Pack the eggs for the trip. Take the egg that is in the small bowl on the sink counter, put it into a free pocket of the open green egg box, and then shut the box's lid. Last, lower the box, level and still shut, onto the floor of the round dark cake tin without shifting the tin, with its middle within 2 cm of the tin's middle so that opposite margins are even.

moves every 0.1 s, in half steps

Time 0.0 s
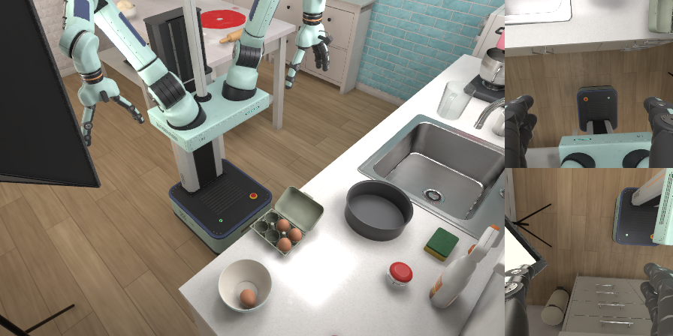C544 R380657463500600500572500569152t500408677i515590678m485590678e359582549 L542639512500600500428500431152t500592677i515409678m485409678e521578598

hold
R514500499t500504500i500497500m500497500 L509500514
R536504492498502499500t500507500i500493500m500493500 L521500534
R558506486496502498500t500510500i500490500m500490500 L540500557
R575508479496504498500t500510500i500490500m500490500 L552500576
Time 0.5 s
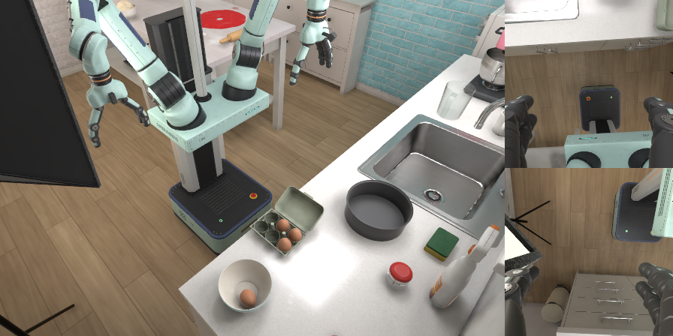C544 R389658461501600499573500569141t500417677i515581679m485581679e360581547 L548639520500600500428500431152t500592677i515409678m485409678e522577603

R581512471495504497500t500509499i500490499m500490499 L556498582
R580516461495504497500t500507499i500490499m500490499 L554498581
R577518453494504494500t500506500i500490500m500490500 L544500567
R575518449494506494500t500506500i500490500m500490500 L532500547
R570520445491506495500t500507500i500489500m500489500 L518500526
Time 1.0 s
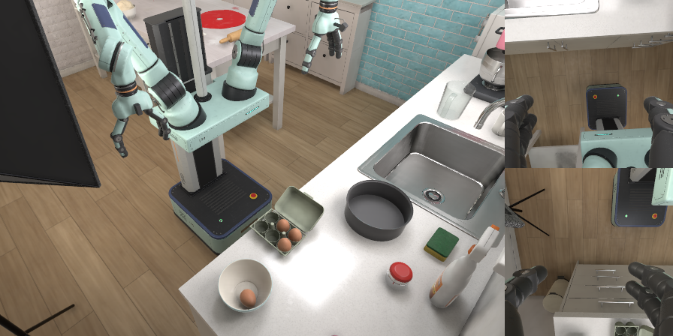C544 R409663450503600495576501565114t500429677i515565678m485565678e367578533 L559639537500600499428499431152t500592677i515409678m485409678e522576618

R569522439491504495500t500508500i500488500m500488500 L508498511
R565522437492506494500t500508500i500488500m500488500
R562522436492506494500t500508500i500488500m500488500
R559524432491506495500t500508500i500489500m500489500
R557524431491506495500t500509500i500489500m500489500
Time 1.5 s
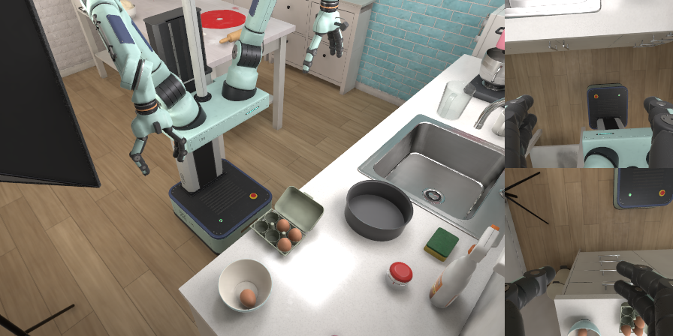C544 R426669433506599489579502561084t500441677i515548678m485548678e380577518 L560638538500600500428500431152t500592677i515409678m485409678e522576619

R557524431491506495500t500509500i500489500m500489500
R556524430491504495500t500509500i500488500m500488500
R554524429491504495500t500510500i500495500m500495500
R552526428491506495500t500510500i500495500m500495500
R554526429491506495500t500511500i500497500m500497500
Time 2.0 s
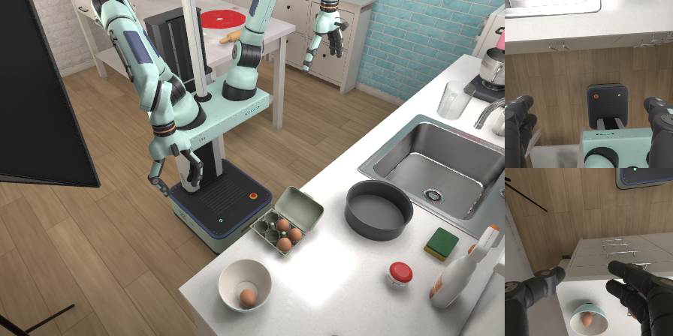C544 R440675416508598483582503557060t500454677i515537678m485537678e394579502 L560638538500600500428500431152t500592677i515409678m485409678e522576619

R555524427491506495500t500511500i500497500m500497500
R555524427491506495500t500506499i500494499m500494499
R552524428491506495500t500501500i500499500m500499500
R554524429491506495500t500502500
R555524427491506495500
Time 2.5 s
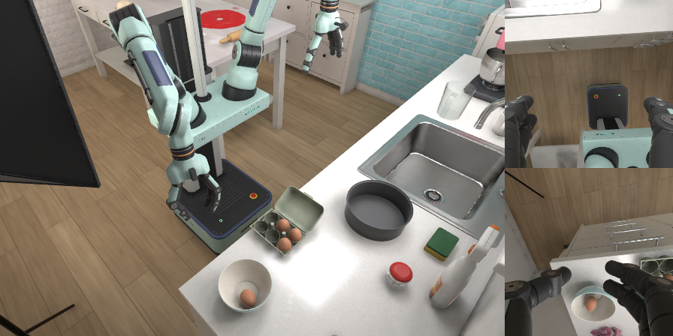C544 R456682396510597476585504552047t500464676i515533678m485533678e408586488 L560638538500600500428500431152t500592677i515409678m485409678e522576619

R555526427491506495500
R554526429491506495500
R554524429491506495500
R552524428491506495500
R553524426491506495500
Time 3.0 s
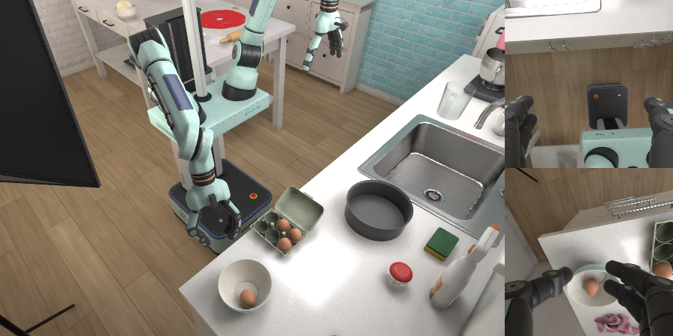C544 R470689377512595470588503547045t500465676i515533678m485533678e422597475 L560638538500600500428500431152t500592677i515409678m485409678e522576619

R555524427491506495500
R553524431491504495500
R548522435492504498500
R539518444492504498500
R529514459
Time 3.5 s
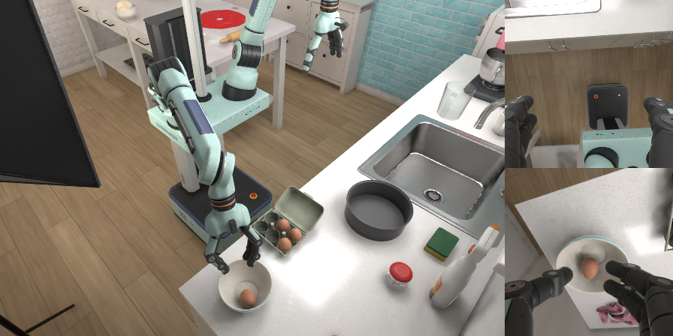C544 R483695361513593465590504543045t500465676i515533678m485533678e434614464 L560638538500600500428500431152t500592677i515409678m485409678e522576619

R518508475495502497500
hold
hold
hold
R499502497
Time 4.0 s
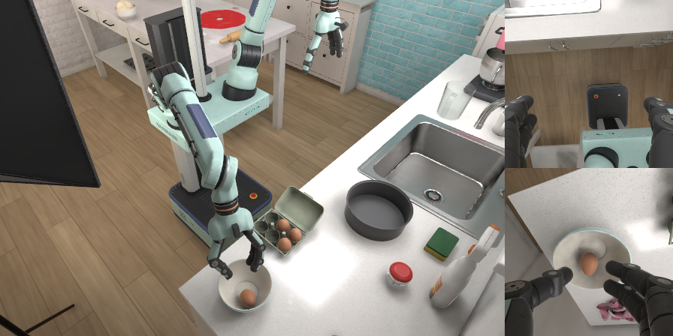C544 R484695359514592463591503542045t500465676i515533678m485533678e436617463 L560638538500600500428500431152t500592677i515409678m485409678e522576618

R503518490499504497500
R505536482500508496500
R508550477499510497500
R508556477499508497500
R508554477
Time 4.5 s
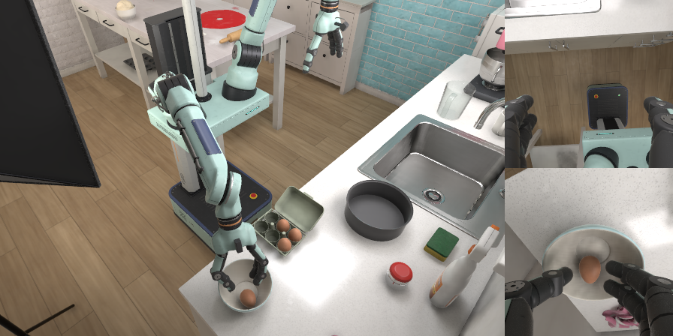C544 R486706354514592462593501537045t500465676i515533678m485533678e439624459 L560638538500600500428500431152t500592677i515409678m485409678e522576619

R507548479
R507538483498500499500
R505530487
R503522490
R502518492
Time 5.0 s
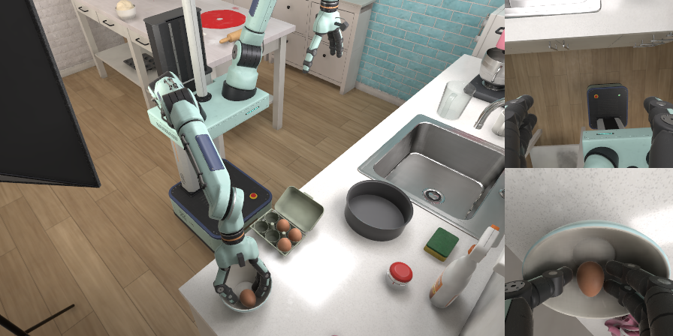C544 R487715350514591462593501536045t500466676i515533678m485533678e441634456 L560638538500600500428500431152t500592677i515409678m485409678e522576619

R502512496
Rt500498501
Rt500497501
Rt500500501i500498500m500498500
Rt500503501i500495500m500495500
Rt500504501
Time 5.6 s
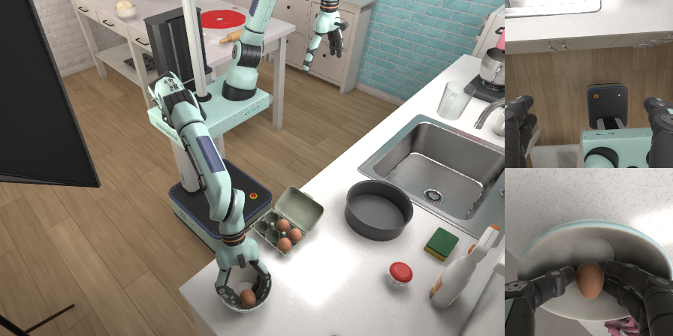C544 R488716350514591461593501536040t500469676i515531678m485531678e441635455 L560638538500600500428500431152t500592677i515409678m485409678e522576618

Rt500504500i500495500m500495500
Rt500499500i500495500m500501500
Ri500495500
Ri500495500
Rt500503499i500499499m500496499
R498502499t500506499i500498499m500494499
Rt500508498i500497498m500493498
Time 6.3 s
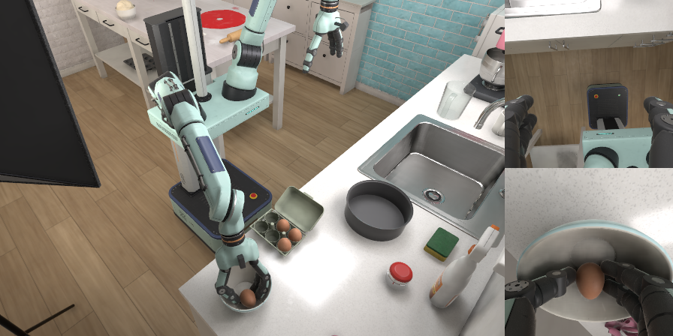C544 R488716350514591462593501536034t500471676i515526678m485530678e441635455 L560638538500600500428500431152t500592677i515409678m485409678e522576618

Rt500506499i500496499m500495499
Rt500506499m500494499
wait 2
Ri500495499
R500498500
R500480504
R497458510
R496434516
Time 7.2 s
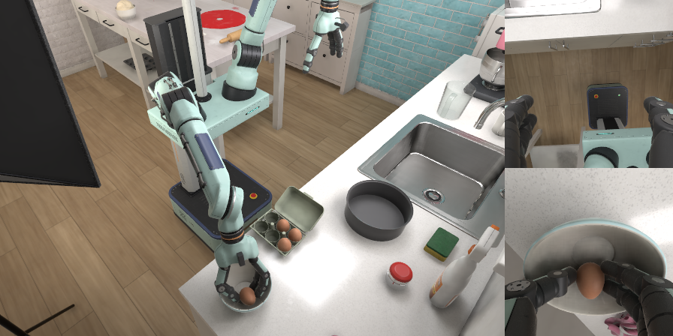C544 R487712350514591461593501536033t500472677i515526678m485530678e440632456 L560638538500600500428500431152t500592677i515409678m485409678e522576618

R493426521503502499500 L499500502
R493428530512510495500
R493438542521518491500
R498452551529528484500
R498466558537534481500
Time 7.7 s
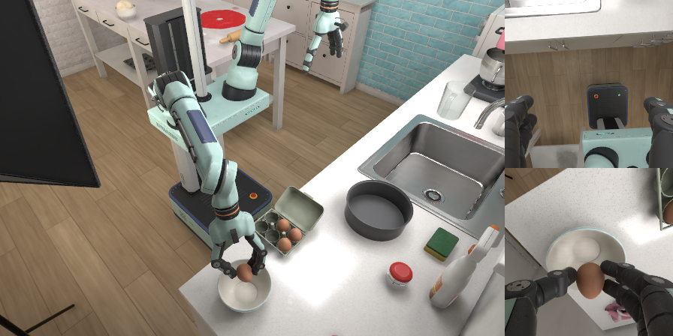C544 R486695360517594471597491524033t500472677i515525678m485530678e437622460 L560638538500600500428500431152t500592677i515409678m485409678e522576618

R498480558543538480500
R502490556544538478500
R507494554545538476500
R509494550545538476500
R513498548545538479500
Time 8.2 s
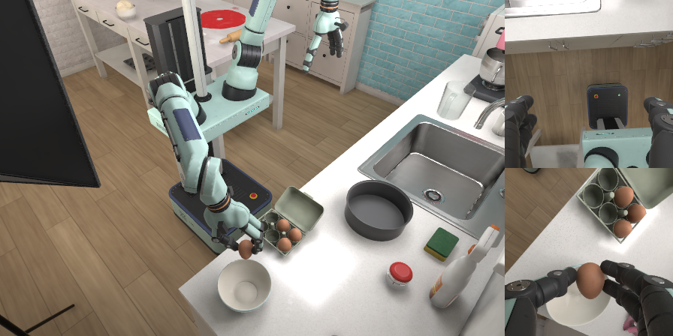C544 R488691375531595499594469483033t500472677i515525678m485530678e433623458 L560638538500600500428500431152t500592677i515409678m485409678e522576618

R512502545545538479500
R515506544544538478500
R515506544542538477500
R517506545545538476500e470488500
R515508544545538476500e470484502
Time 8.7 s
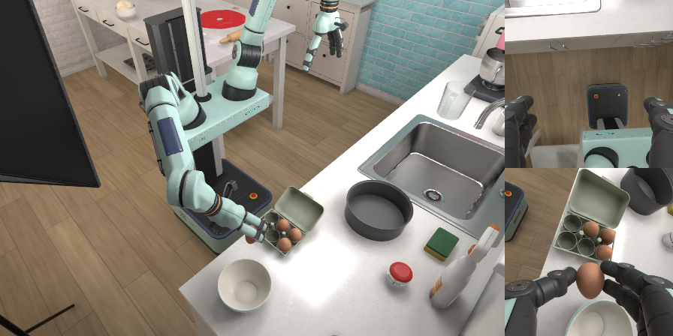C544 R492692387552583520574468441033t500472677i515525678m485530678e426623456 L560638538500600500428500431152t500592677i515409678m485409678e522576618

R512512545542538477500
R511514547542538477500
R510514549542538477500
R510518549541538479500
R508518545538534480500
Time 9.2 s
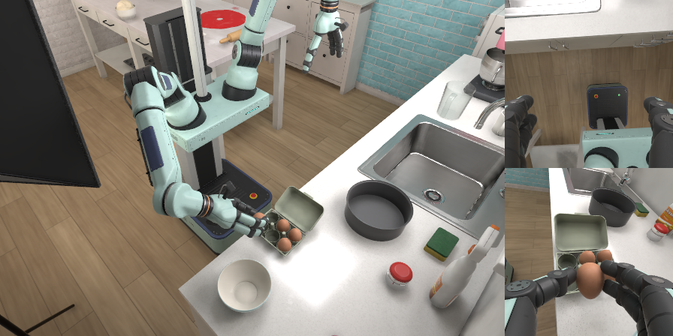C544 R496695398573563525546482413033t500472677i515525678m485530678e417616459 L560638538500600500428500431152t500592677i515409678m485409678e522576618

R508516540534530482500
R506512531525522486500
R502508522516514491500
R501504512509508496500
hold
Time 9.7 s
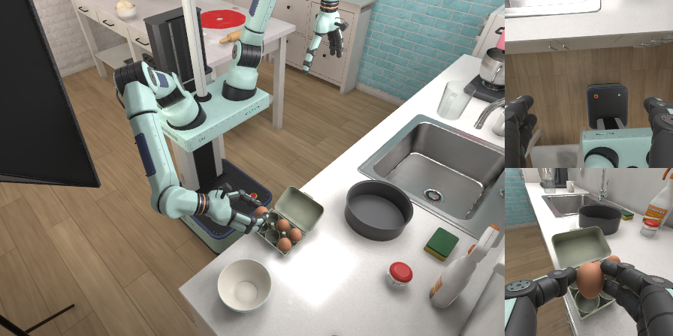C544 R498698407585547521524500403033t500472677i515525678m485530678e412614460 L560638538500600500428500431152t500592677i515409678m485409678e522576618

hold
hold
R500520500
R500540500
R500546500
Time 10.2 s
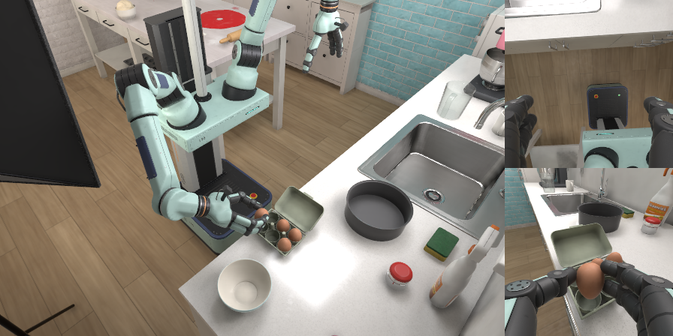C544 R498701407585548521524500403033t500472677i515525678m485530678e412616458 L560638538500600500428500431152t500592677i515409678m485409678e522576619

R500538500
R500526500
R500520500t500505498i500498499m500496499
R500512500t500502500i500499500m500499500
Rt500499500i500501500m500501500
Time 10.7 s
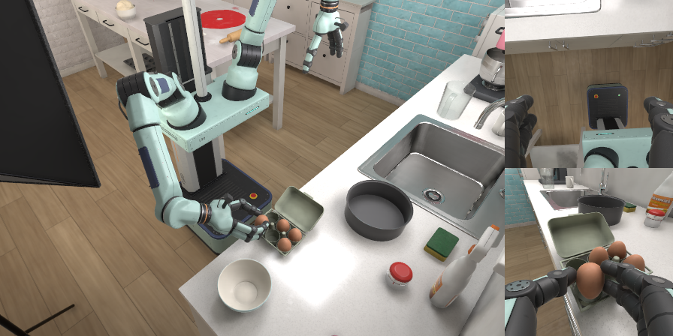C544 R498709407585547521524500403034t500472677i515526678m485530678e413620456 L560638538500600500428500431152t500592677i515409678m485409678e522576619

hold
Rt500499500i500501500m500501500
R500500500t500499500i500501500m500501500
Rt500495500i500506500m500504500
Rt500493500i500508500m500506500
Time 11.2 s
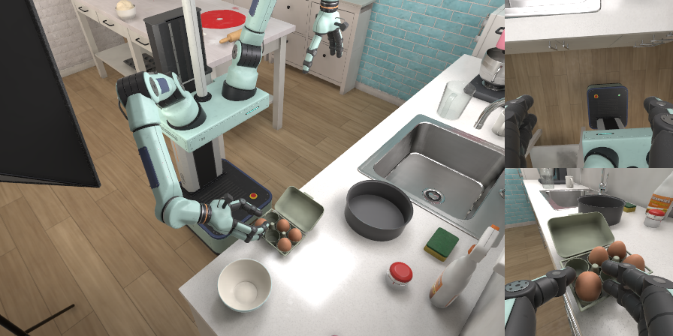C544 R498709407585548521524500403039t500469677i515528678m485532678e413620456 L560638538500600500428500431152t500592677i515409678m485409678e522576619

Rm500504500
Rm500501500
hold
hold
R490478497
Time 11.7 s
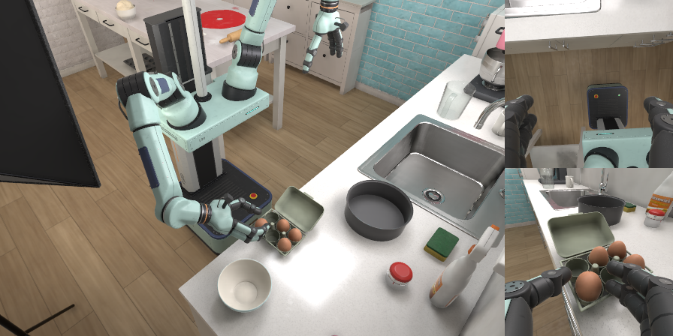C544 R498709407585548521524500403049t500463677i515535678m485536678e413620456 L560638538500600500428500431152t500592677i515409678m485409678e522576619

R480456496t500499500i500502500m500501500
R479436498499508506500t500495500i500505500m500504500
R491434504500516513500t500492500i500508500m500508500
R516446513499524522500t500489500i500511500m500510500
R534468518500532530500t500489500i500512500m500511500
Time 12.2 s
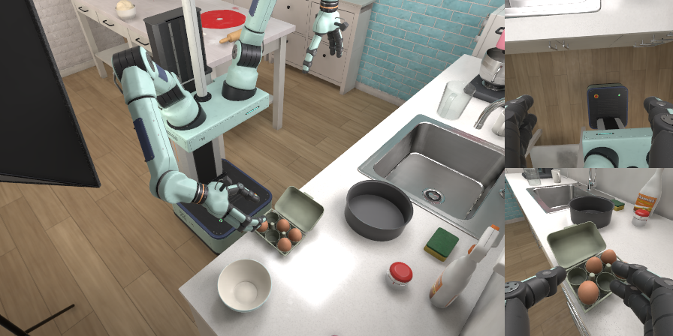C544 R497695407581557510511502401067t500454677i515544678m485544678e411606466 L560638538500600500428500431152t500592677i515409678m485409678e522576618

R541482522499534531500t500489500i500512500m500512500
R539486521499530527500t500489500i500512500m500512500
R536488517500528525500t500490500i500510500m500511500
R535490514500528525500
R534490516498526524500e540470549
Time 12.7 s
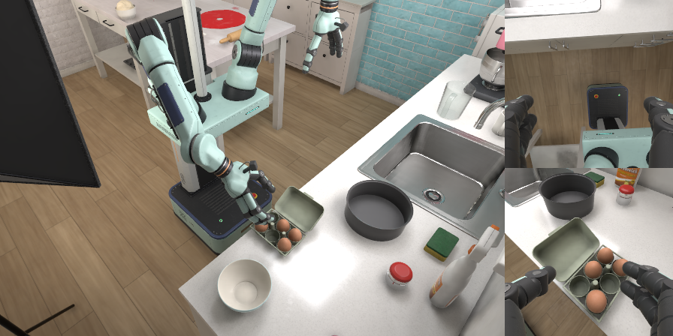C544 R506692411566575490483502402096t500440677i515559678m485559679e420592481 L560638538500600500428500431152t500592677i515409678m485409678e522576618

R534490516498526524500e542476545
R533490515499526522500i500501500e549480544
R535490514499526522500e560484546
R537492515498526524500e569490548
R537492515498526524500e579496551
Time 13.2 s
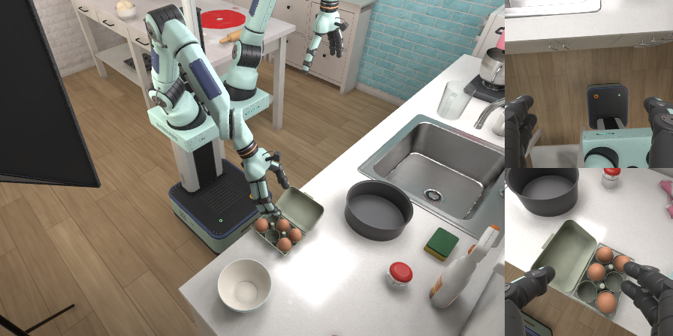C544 R514690415546586476461496408098t500439677i515560678m485560679e433588492 L560639538500600500428500431152t500592677i515409678m485409678e522576618

R537492515498526524500e585502552
R540492519499530527500e593512552
R546490520501534532500e606526552
R552490521499538536500e613544547
R553490519499538536500e611558534
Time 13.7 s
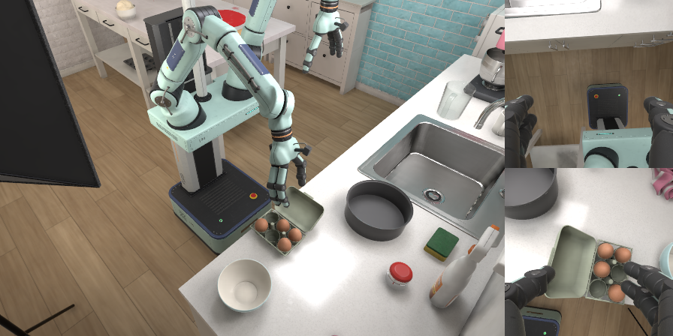C544 R525687419514594468438483423098t500439677i515560678m485560679e457592505 L560639538500600500428500431152t500592677i515409678m485409678e522576618

R550492517498538533500e608572524
R540494515499532527500e592572515
R529498513499524522500
R516498508500512513500
R507502504
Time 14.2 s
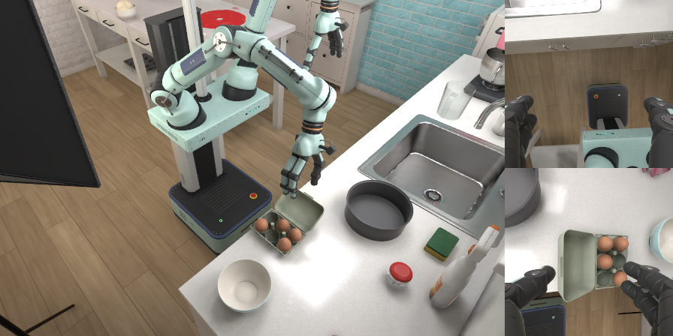C544 R533685422490594466428470438098t500439677i515560678m485560679e477607508 L560639538500600500428500431152t500592677i515409678m485409678e522576619

hold
hold
R500520500
R500538500500502500500
R498550499
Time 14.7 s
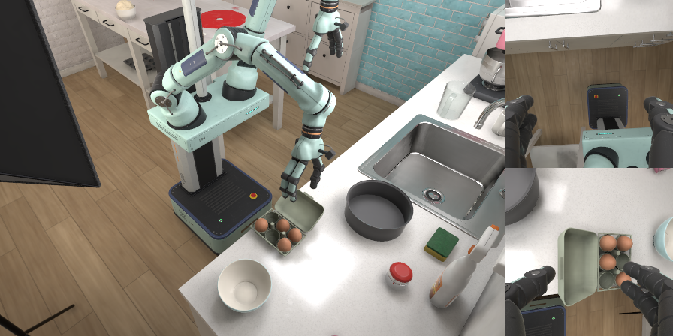C544 R533690422489594467428470438098t500439677i515560678m485560679e479609508 L560638538500600500428500431152t500592677i515409678m485409678e522576618

R499550497
R500546500
R500534500
R494510494
R486484488
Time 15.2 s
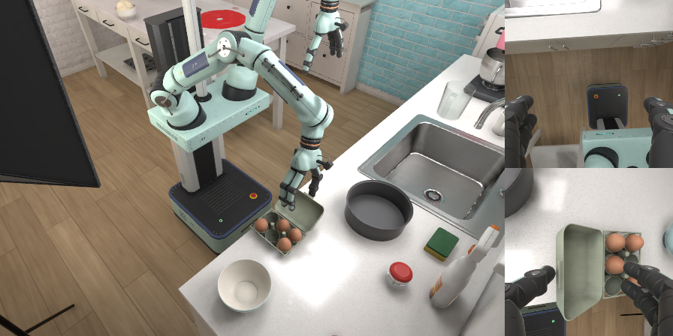C544 R532699421489594466428470438098t500439677i515560678m485560679e480611507 L560639538500600500428500431152t500592677i515409678m485409678e522576619

R481464481501500498500
R477454476504498497500
R469450470
R463450464504500497500
R460456460505500496500
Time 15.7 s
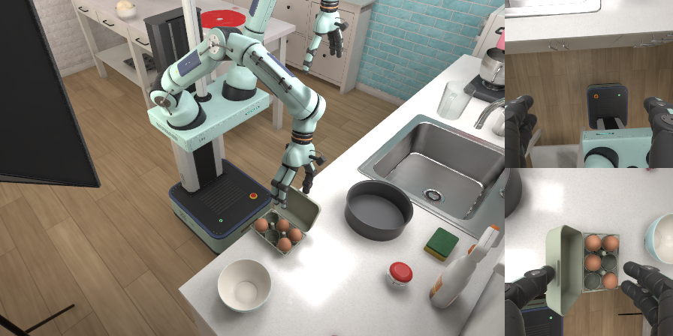C544 R524686414492595469427473437098t500439677i515560678m485560679e474607503 L560638538500600500428500431152t500592677i515409678m485409678e522576618

R456464456
R450474453504500497500
R449482450504500497500
R448492449502498496500
R448502449502498496500
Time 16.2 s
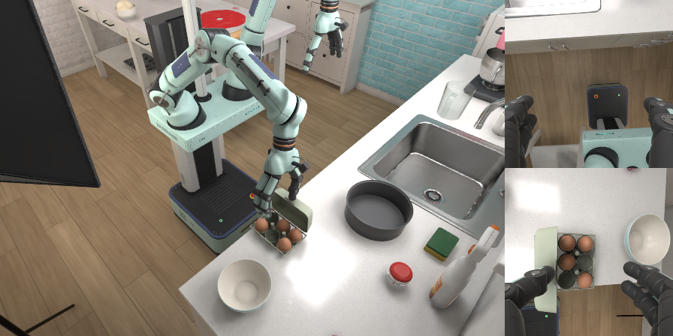C544 R511682401495596471427477435098t500439677i515560678m485560679e465604494 L560638538500600500428500431152t500592677i515409678m485409678e522576619

R448510449504500497500
R449518450504500497500
R454528455502500496500
R458530459502500496500
R467530469502500496500t500499500
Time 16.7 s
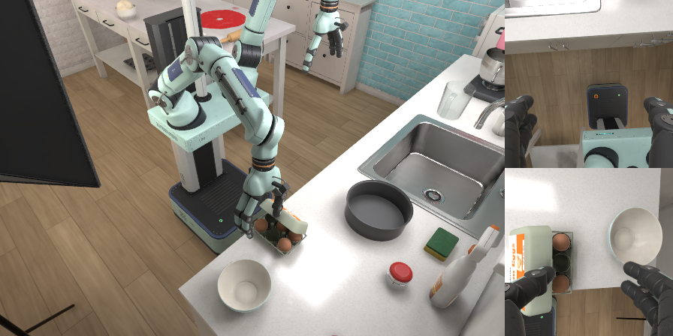C544 R499688390497597474427481435098t500439677i515560678m485560679e459607485 L560638538500600500428500431152t500592677i515409678m485409678e522576619

R474530472502498496500
R479530480
R479530480501500498500
R482530483501500498500
R483530484501500498500
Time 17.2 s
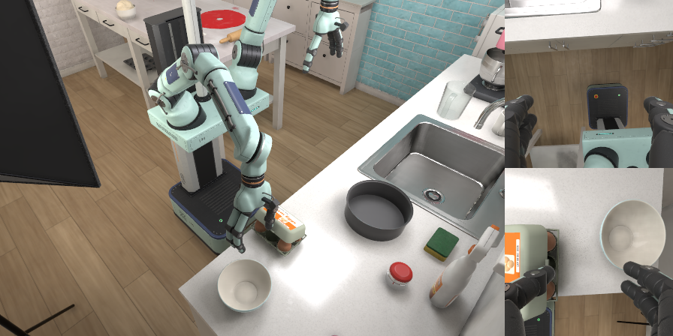C544 R494695384499597476427483434099t500439677i515560678m485560679e456610480 L560638538500600500428500431152t500592677i515409678m485409678e522576619

R486512488501500498500
R490488490502500496500t500498500i500502500m500502500
R506460506495498488500t500494500i500506500m500506500
R521450525490496481500t500491500i500509500m500509500
R536464539484496475500t500490500i500511500m500511500
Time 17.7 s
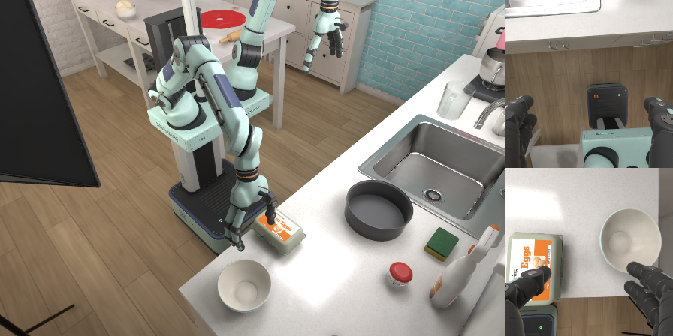C544 R494691385507596473427487433109t500433677i515565678m485565679e451604481 L560639538500600500428500431152t500592677i515409678m485409678e522576618

R540490544481496472500t500492500
R543506543482496470500
R542508545482496470500m500501499
R543508546481496467500
R543508546481494467500
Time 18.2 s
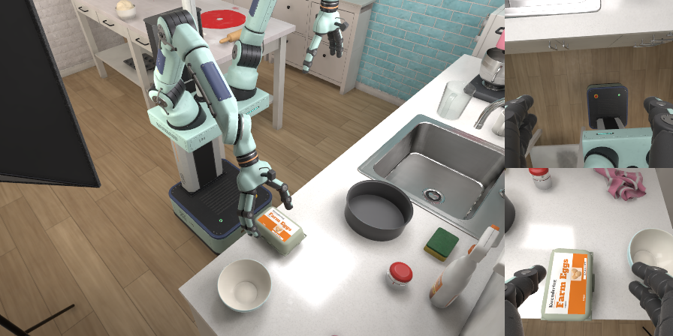C544 R506690396533585458427495432124t500426677i515572678m485572678e441591491 L560638538500600500428500431152t500592677i515409678m485409678e522576618

R534506539483496473500
R525506529488498480500
R517502516493498487500
hold
R498500499
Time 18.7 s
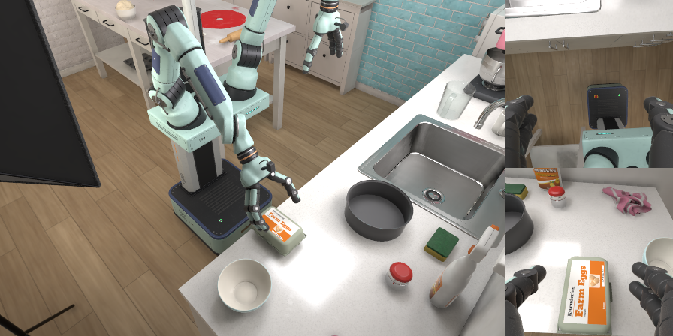C544 R513691402546574452428500431124t500426677i515572678m485572678e434588492 L560638538500600500428500431152t500592677i515409678m485409678e522576618

hold
R501502498
R511516488
R518534480
R517554482
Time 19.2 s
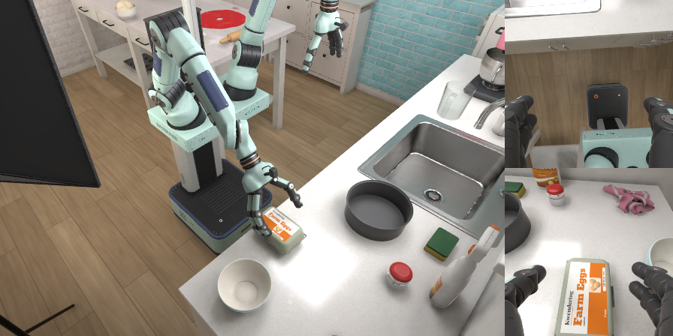C544 R515696399546574452428500431124t500426677i515572678m485572678e436591489 L560638538500600500428500431152t500592677i515409678m485409678e522576619

R509566491
R503570499
R500568500
R500558500
R499546502
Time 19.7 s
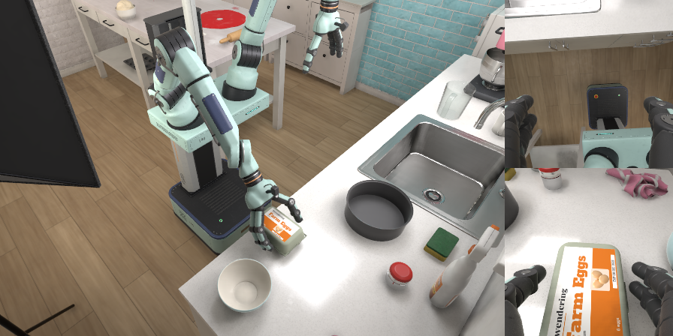C544 R516713398546574452428500431124t500426677i515572678m485572678e440599480 L560638538500600500428500431152t500592677i515409678m485409678e522576619

R499532502
R499524502
R500514500
hold
hold
Rt500503499i500499499m500498500
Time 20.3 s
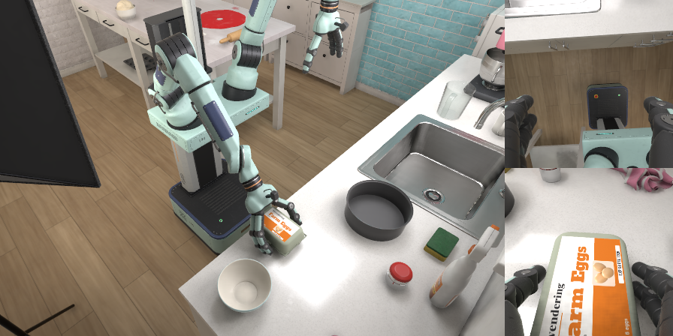C544 R516717399546574452428500431124t500426677i515572678m485572678e440602477 L560638538500600500428500431152t500592677i515409678m485409678e522576618

Rt500506499i500496499m500494500
Rt500505500i500495500
Rt500503500i500494500m500494500
Rt500502500i500494500m500494500
Ri500494500m500494500
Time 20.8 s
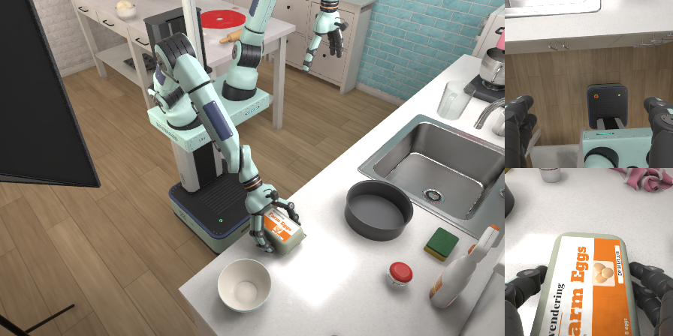C544 R516717399546574452428500431111t500432677i515565678m485565678e440602477 L560638538500600500428500431152t500592677i515409678m485409678e522576618

Rt500502500i500494500m500494500
Rt500503500i500494500m500494500
Rt500504500i500494500m500494500
Rt500505500i500499500m500494500
Rt500499500m500494500
